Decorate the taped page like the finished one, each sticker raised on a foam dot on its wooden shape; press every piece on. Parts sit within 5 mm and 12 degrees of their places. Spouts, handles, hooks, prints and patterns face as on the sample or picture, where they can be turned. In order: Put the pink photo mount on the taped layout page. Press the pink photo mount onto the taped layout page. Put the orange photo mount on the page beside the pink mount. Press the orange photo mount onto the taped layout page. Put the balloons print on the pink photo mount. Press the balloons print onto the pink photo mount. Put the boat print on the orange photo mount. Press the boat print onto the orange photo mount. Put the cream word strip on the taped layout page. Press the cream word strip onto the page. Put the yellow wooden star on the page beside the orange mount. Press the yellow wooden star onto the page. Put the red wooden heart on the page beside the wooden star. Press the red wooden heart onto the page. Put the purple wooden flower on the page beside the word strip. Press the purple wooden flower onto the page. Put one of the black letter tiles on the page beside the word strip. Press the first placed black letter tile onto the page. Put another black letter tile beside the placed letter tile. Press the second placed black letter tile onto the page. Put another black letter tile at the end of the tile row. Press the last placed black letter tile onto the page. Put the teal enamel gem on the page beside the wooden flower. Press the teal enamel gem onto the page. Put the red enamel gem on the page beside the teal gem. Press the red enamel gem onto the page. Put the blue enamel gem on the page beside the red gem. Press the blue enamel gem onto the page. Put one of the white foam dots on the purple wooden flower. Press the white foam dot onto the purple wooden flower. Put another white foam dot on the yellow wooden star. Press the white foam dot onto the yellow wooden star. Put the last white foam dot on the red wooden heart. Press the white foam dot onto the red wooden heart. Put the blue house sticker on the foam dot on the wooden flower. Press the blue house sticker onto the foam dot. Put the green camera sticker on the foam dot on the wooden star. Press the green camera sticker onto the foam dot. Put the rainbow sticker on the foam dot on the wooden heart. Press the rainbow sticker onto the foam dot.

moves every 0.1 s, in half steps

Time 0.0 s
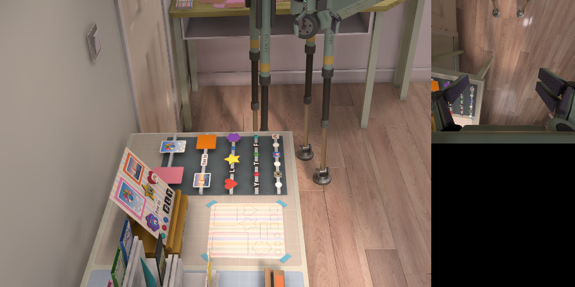C536 R578689658500600500599500514120e652661696

hold
hold
B502502498
B503505495
B505508492
B506510489
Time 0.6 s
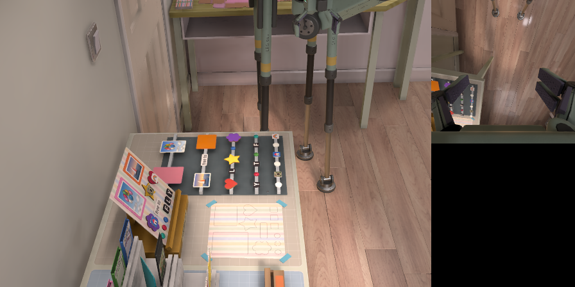C536 R578689657500600500599500513120e653661694

B508512487
B510515485
B512517482
B513519480
B514521478
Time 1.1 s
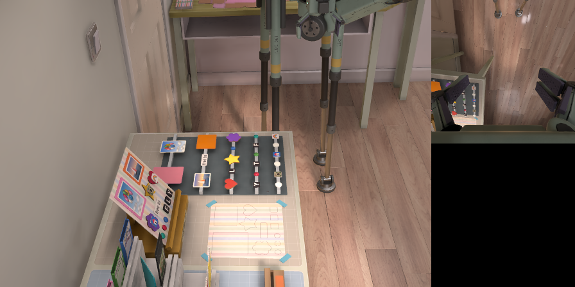C536 R579689652500600500600500506120e656661685

B515523476
B517526473
B519528470
B520529468
B521530467
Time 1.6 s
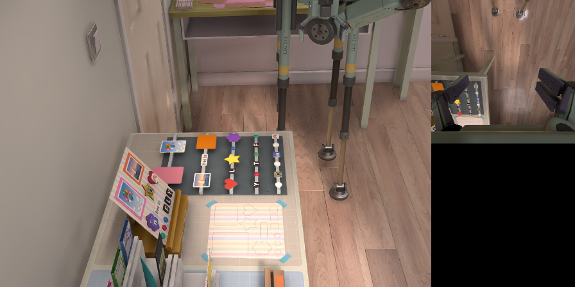C536 R581689644500600500600500496120e661661670

B523532465
B524535464
B525536463
B526537460
B527539457
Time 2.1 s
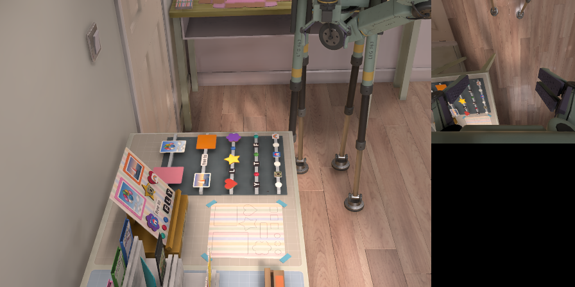C536 R581689633500600500598500481120e664661648

B528540457
B529541456
B529541456
B530543454
B531544453
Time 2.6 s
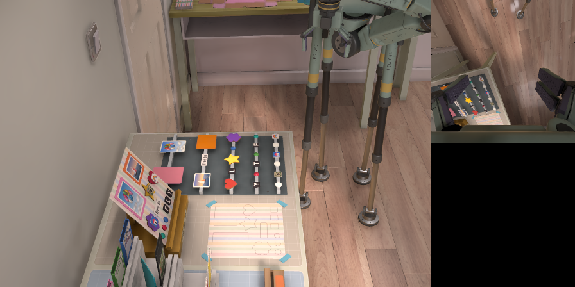C536 R580689621500600500594500465120e664661622

B532545452
B532545451
B531545452
B532545451
B532545451
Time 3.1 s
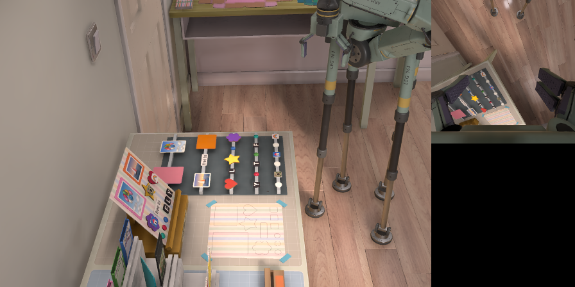C536 R576689608500600500586500449120e659661594

B533545451
B532546451
B533546451
B532546451
B531544453
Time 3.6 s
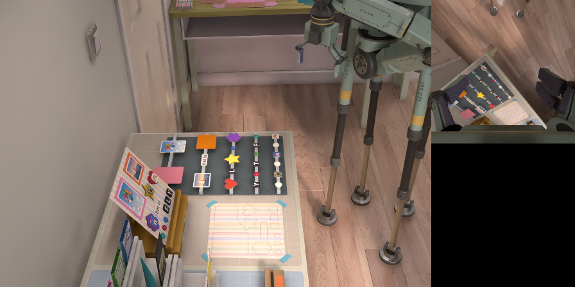C536 R570689595500600500575500434120e649661566

B530543453
B530542454
B531543454
B529541456
B528540457
